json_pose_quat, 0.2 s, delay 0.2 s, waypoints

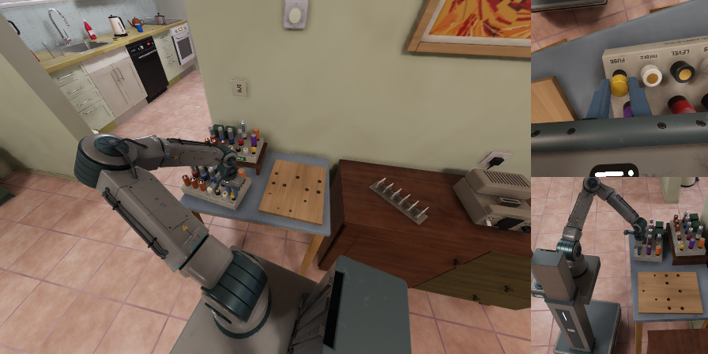R 304 -356 86, 0 0 -100, 100 0 0, 22. Base. Head -67 47. Camera -45 78 772, 27 -63 -73, -92 -40 0
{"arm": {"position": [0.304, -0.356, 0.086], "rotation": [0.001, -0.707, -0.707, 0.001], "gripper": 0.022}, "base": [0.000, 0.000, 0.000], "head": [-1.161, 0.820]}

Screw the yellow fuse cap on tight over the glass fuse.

{"arm": {"position": [0.305, -0.356, 0.084], "rotation": [0.000, -0.704, -0.710, 0.001], "gripper": 0.031}, "head": [-1.160, 0.820]}
